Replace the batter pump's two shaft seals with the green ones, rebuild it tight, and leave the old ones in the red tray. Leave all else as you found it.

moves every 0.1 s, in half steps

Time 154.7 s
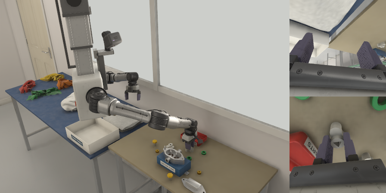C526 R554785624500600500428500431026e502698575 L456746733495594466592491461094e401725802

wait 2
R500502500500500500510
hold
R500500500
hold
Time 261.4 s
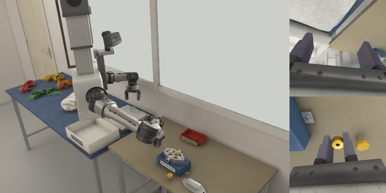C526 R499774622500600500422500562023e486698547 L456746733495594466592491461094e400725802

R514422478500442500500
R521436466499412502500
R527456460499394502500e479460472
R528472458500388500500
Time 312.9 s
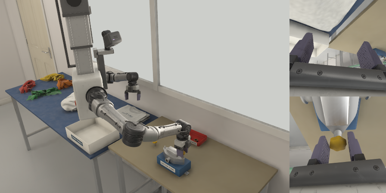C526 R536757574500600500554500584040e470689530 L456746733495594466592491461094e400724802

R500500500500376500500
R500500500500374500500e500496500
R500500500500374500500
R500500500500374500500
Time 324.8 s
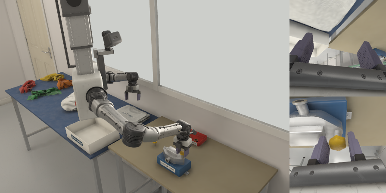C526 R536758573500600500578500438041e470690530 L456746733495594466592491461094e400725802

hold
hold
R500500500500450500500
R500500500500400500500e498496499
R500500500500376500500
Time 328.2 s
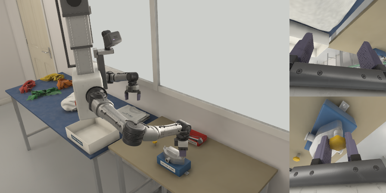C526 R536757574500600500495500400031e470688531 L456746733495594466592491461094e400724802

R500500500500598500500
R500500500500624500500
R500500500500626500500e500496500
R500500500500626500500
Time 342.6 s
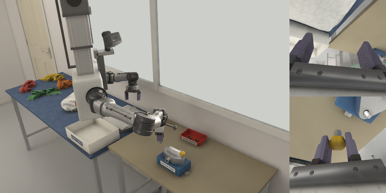C526 R506757614500600500493500400031e483683542 L456746733495594466592491461094e401725802

R525450440500388500500
R525456440500388500500e454480458
R522464440498390499500e457482464
R518488455498414499500
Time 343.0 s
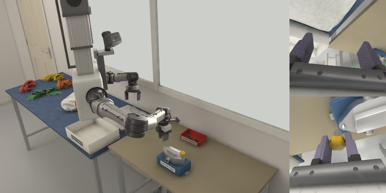C526 R510750603500600500558500418031e474679533 L456746733495594466592491461094e401725802

R509516474500450500500
R503526490499478502500
hold
hold
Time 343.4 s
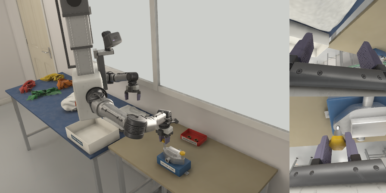C526 R511752599500600500575500434031e473680532 L456746733495594466592491461094e401725802

hold
R502502501
R502508501
R500510500
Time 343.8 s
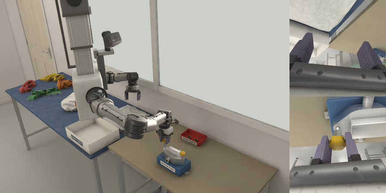C526 R511753599500600500575500434031e473680532 L456746733495594466592491461094e401725802

R498512499
R500512500
R500512500
R500510500
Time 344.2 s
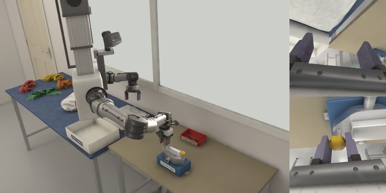C526 R511756599500600500575500434031e473681533 L456746733495594466592491461094e401725802

R500510500
R500510500
R500510500
R500500500
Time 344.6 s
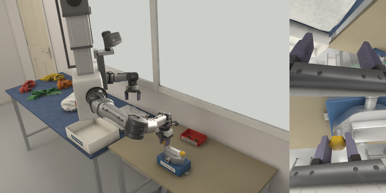C526 R511757599500600500575500434031e474681533 L456746733495594466592491461094e401725802

hold
hold
hold
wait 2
R500500500501550498500
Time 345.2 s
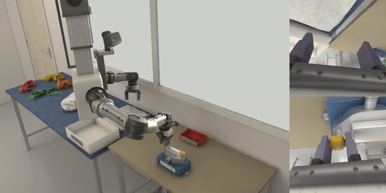C526 R511757599500600500574500432031e474681533 L456746733495594466592491461094e401725802

R500502500501598498500
R500502500500622500500
R500502500500624500500e503502500
R500502500500626500500
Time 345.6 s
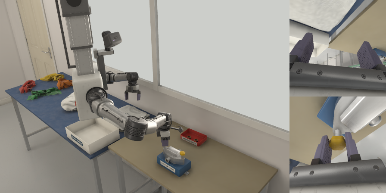C526 R511757599500600500508500400031e473682533 L456746733495594466592491461094e401725802

R500502500500626500500
R500502500500626500500e501502498
R500502500500624500500
R500502500500624500500
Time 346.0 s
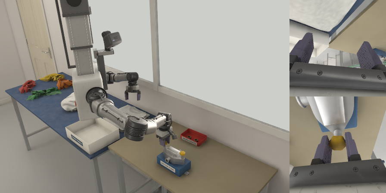C526 R511757599500600500421500439031e473683533 L456746733495594466592491461094e401725802

R500502500500626500500
R500502500500626500500e500504500
R500502500500626500500
R500502500500624500500
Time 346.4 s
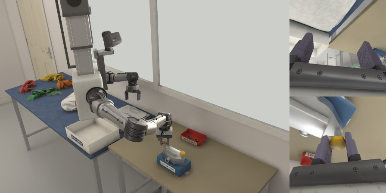C526 R511757599500600500403500523031e473684532 L456746733495594466592491461094e401725802

R500502500500624500500e500504500
R500502500500626500500
R500502500500626500500
R500502500500626500500e502500501
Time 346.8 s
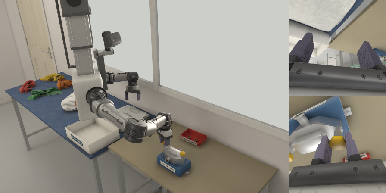C526 R511757599500600500456500590031e473685532 L456746733495594466592491461094e401725802

R500502500500626500500
R500502500500626500500
R500502500500624500500
R500502500500624500500e500502500
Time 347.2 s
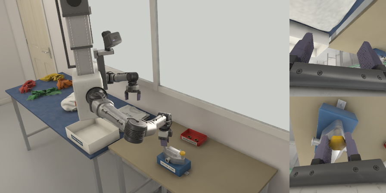C526 R511757599500600500531500595031e472686532 L456746733495594466592491461094e400725802

R500502500500626500500
R500502500500626500500
R500502500500624500500
R500502500500624500500e500502500
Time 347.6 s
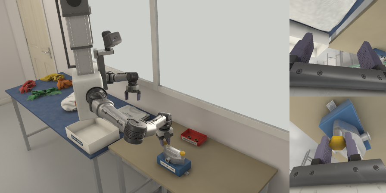C526 R511757599500600500597500526031e472687532 L456746733495594466592491461094e400725802

R500502500500618500510
R500502500500576500509
R500502500500530500500
hold
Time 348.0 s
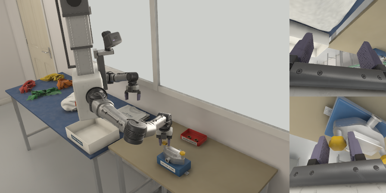C526 R511757599500600500598500481041e472687532 L456746733495594466592491461094e401725802

R500500500500500500500
hold
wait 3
R500500500500450500500
R502500501500402500500e501494498
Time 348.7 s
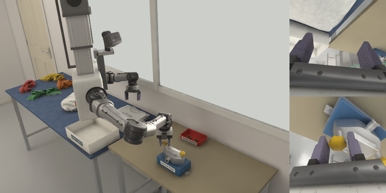C526 R511757599500600500600500503040e472687532 L456746733495594466592491461094e401725802

R502500501500378500500
R500498500500374500500
R498500499500374500500e502492501
R498500499500374500500
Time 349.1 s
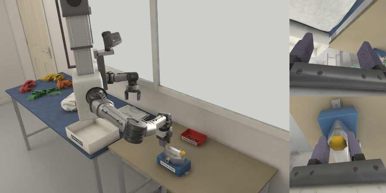C526 R511757599500600500561500579040e472686532 L456746733495594466592491461094e401725802

R502500501500374500500
R502500501500374500500
R500500500500376500500e503496503
R498500499500376500500
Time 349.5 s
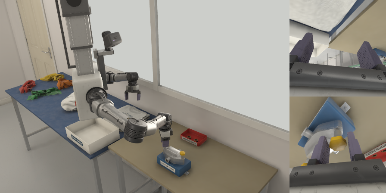C526 R511757599500600500477500597040e473685532 L456746733495594466592491461094e401725802

R500500500500374500500
R500500500500374500500e503496503
R500500500500374500500
R500498500500374500500
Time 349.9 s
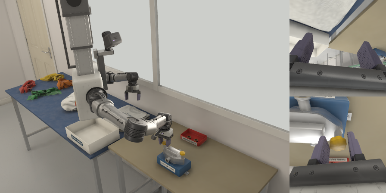C526 R511757599500600500410500543040e473684532 L456746733495594466592491461094e401725802

R500500500500374500500e503496503
R500500500500374500500
R500500500500376500500
R500500500498376499500e503494500
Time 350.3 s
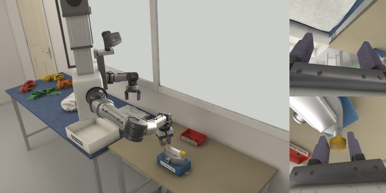C526 R511757599500600500409500458040e473684532 L456746733495594466592491461094e401725802

R500500500500374500500
R500498500500374500500
R500500500500374500500e503496500
R500500500500374500500
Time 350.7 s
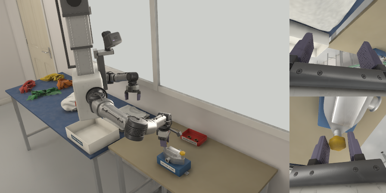C526 R511757599500600500466500406040e473683533 L456746733495594466592491461094e401725802

R500500500500374500500
R500500500500382500480e503496500
R500500500500424500500
hold
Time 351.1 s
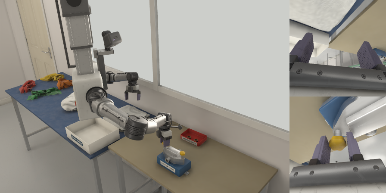C526 R511757599500600500542500409032e474682533 L456746733495594466592491461094e400725802

R500500500500496500500
hold
hold
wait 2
R500500500500546500500
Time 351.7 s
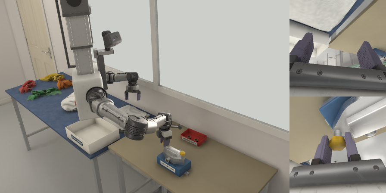C526 R511757599500600500540500408031e474682533 L456746733495594466592491461094e400725802

R500500500500590500500
R500500500500614500500e498500499 Le502500501
R500500500500616500500
R500500500500616500500
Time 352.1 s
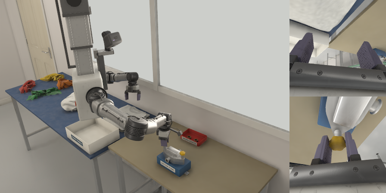C526 R511757599500600500472500404031e473682533 L456746733495594466592491461094e401725802

R500500500500616500500
R500500500500616500500e500498497
R500500500500616500500
R500500500500616500500
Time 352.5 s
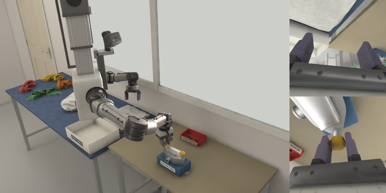C526 R511757599500600500411500455031e473683533 L456746733495594466592491461094e401725802

R500500500500616500500
R500500500500616500500
R500500500500616500500e500502500
R500500500500616500500
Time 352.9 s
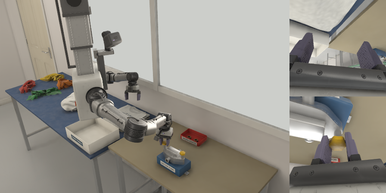C526 R511757599500600500410500544031e473684532 L456746733495594466592491461094e401725802

R500500500500616500500
R500500500500616500500e500502500
R500500500500616500500
R500500500500616500500
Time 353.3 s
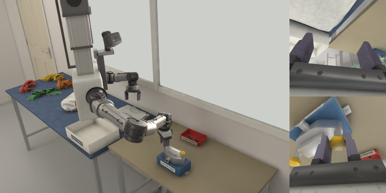C526 R511757599500600500471500596031e473685532 L456746733495594466592491461094e401725802

R500500500500616500500e500502500
R500500500500616500500
R500500500500616500500
R500500500500616500500
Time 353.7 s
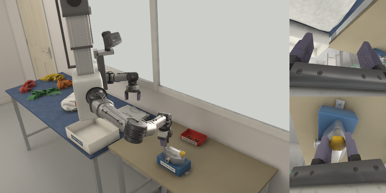C526 R511757599500600500541500591031e472686532 L456746733495594466592491461094e401725802

R500500500500616500500e500502500
R500500500500616500500
R500500500500616500500
R500500500500616500500e500502500
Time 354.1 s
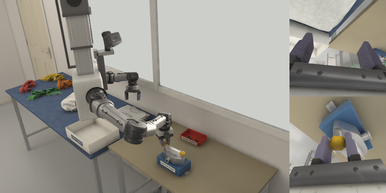C526 R511757599500600500598500522031e472687532 L456746733495594466592491461094e401725802

R500500500500608500510
R500500500500570500509
R500500500500528500500
hold
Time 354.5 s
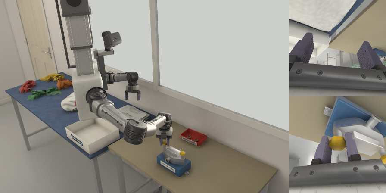C526 R511757599500600500598500481036e472687532 L456746733495594466592491461094e401725802

hold
hold
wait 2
R500500500500450500500
R500500500500402500500e503494503
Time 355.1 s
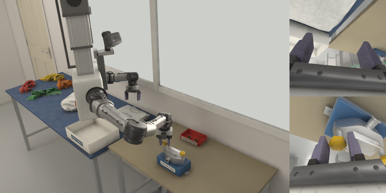C526 R511757599500600500599500483040e472687532 L456746733495594466592491461094e401725802

R500500500500378500500
R500500500500374500500
R500500500500374500500e502496501
R500500500500374500500
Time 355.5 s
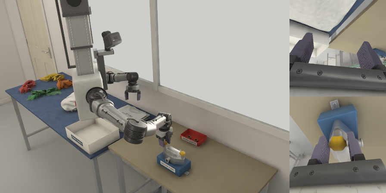C526 R511757599500600500570500572040e472686532 L456746733495594466592491461094e401725802

R500498500500374500500
R500500500500374500500e503496503
R500500500500376500500
R500500500500376500500
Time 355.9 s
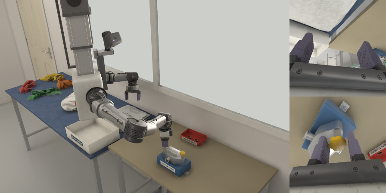C526 R511757599500600500488500599040e473685532 L456746733495594466592491461094e401725802

R500500500500374500500e503494503
R500500500500374500500
R501500498500374500500
R500500500498374499500
